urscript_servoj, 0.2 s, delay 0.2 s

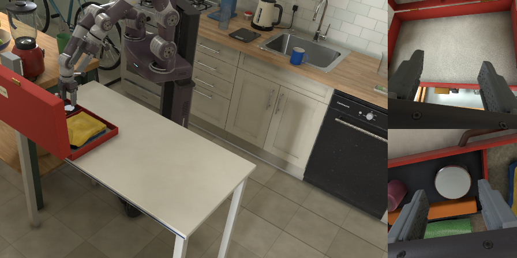R joints -28 57 19 62 0 42 3, 502 49 880, 0 -1 -100, -43 90 0, 64. L joints 6 -2 18 111 1 17 -2, 499 233 1175, 58 5 -81, -8 100 1, 70. Torso joints 769. Base. Camera 905 1857 2048, -45 -68 -58, -87 47 12
servoj([-0.4948, 0.9947, 0.3285, 1.0897, -0.0061, 0.7337, 0.0509]) # right
rq_move(81) # right
servoj([0.1017, -0.0338, 0.3175, 1.9358, 0.0163, 0.2999, -0.0329]) # left
rq_move(64) # left
set_torso([0.769])
set_base([0.000, 0.000, 0.0000])

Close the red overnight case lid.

servoj([-0.4881, 0.9026, 0.3572, 1.1729, -0.0067, 0.7146, 0.0447]) # right
rq_move(68) # right
servoj([0.1204, 0.0301, 0.3084, 1.8612, 0.0003, 0.3037, -0.2637]) # left
rq_move(56) # left
set_base([0.000, 0.000, -0.0003])
